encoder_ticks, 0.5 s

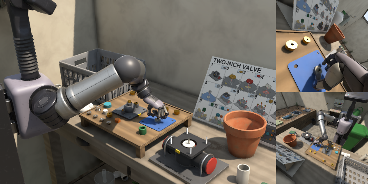R joints 122 25 47 103 85 82 -47, 513 -129 73, 0 0 -100, 46 -89 0, 19, tips 13 17 90, 14 61 91, 5 36 63, -8 34 56. Torso joints 775. Base. Camera -179 -1133 768, 47 78 -42, 85 -53 -4
3431,2333,2586,3217,3012,2985,1515,19,13,17,90,14,61,91,5,36,63,-8,34,56,775,0,0,2048

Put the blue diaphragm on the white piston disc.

3410,2326,2577,3215,2996,2970,1532,19,13,18,90,14,61,91,5,37,62,-8,34,55,775,0,0,2048
